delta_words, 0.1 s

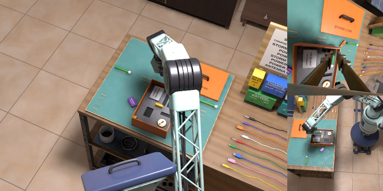R 232 1686 1132, 34 93 -13, 85 -37 -37, 20. Base. Camera 2612, 3 84 54, 100 -4 0

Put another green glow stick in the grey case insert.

R left 17 up 12 away 12 tipnear 1 ccw 3 tipleft 1 B500500500
